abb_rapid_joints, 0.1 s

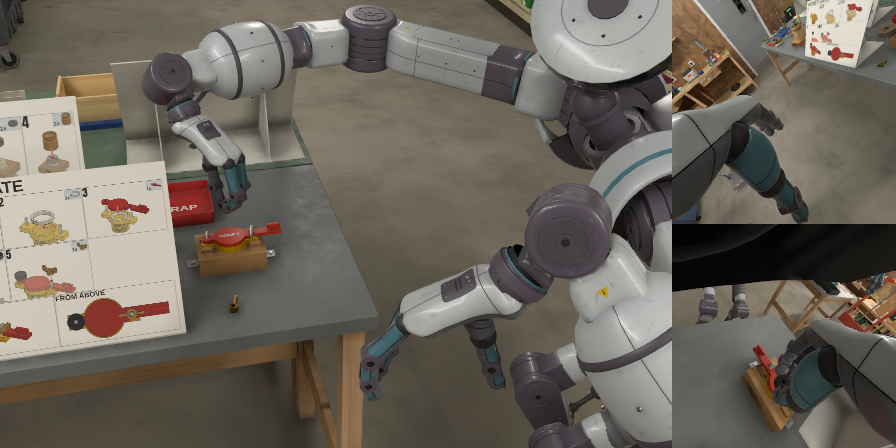R joints 131 32 -95 66 135 -96 -99, 803 -140 120, -3 5 -100, -70 71 5, 18, tips 22 38 153, 34 76 155, 9 77 155. L joints 24 72 56 131 84 -102 26, 480 496 265, 0 0 -100, -100 0 0, 119, tips 21 14 152, 30 -130 154, 6 -130 154. Torso joints 289. Base. Camera 606 1170 925, -1 -83 -55, -100 1 0
T_ROB_R: MoveAbsJ [131.4,32.1,-95.4,66.4,134.9,-96.1,-99.0], vmax, fine, tool0;
T_ROB_R: g_MoveTo 17.9;
T_ROB_R: Set_thumb [22.1,38.3,153.3];
T_ROB_R: Set_index [33.6,76.5,154.5];
T_ROB_R: Set_middle [9.1,76.8,154.7];
T_ROB_L: MoveAbsJ [23.9,72.1,55.6,131.0,84.5,-101.7,26.2], vmax, fine, tool0;
T_ROB_L: g_MoveTo 119.0;
T_ROB_L: Set_thumb [21.4,13.5,151.9];
T_ROB_L: Set_index [29.9,-129.6,153.6];
T_ROB_L: Set_middle [5.7,-130.1,154.5];
Set_torso [289.2];
Set_base [0.0,0.0,0.0];

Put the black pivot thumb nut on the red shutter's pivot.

T_ROB_R: MoveAbsJ [131.1,21.0,-96.5,52.5,132.3,-106.6,-113.6], vmax, fine, tool0;
T_ROB_R: g_MoveTo 3.2;
T_ROB_R: Set_thumb [22.1,49.8,150.4];
T_ROB_R: Set_index [33.0,72.4,153.2];
T_ROB_R: Set_middle [8.8,69.9,152.0];
T_ROB_L: MoveAbsJ [24.1,72.2,55.9,130.9,84.8,-101.9,26.2], vmax, fine, tool0;
Set_torso [286.6];
Set_base [0.0,-0.1,0.0];
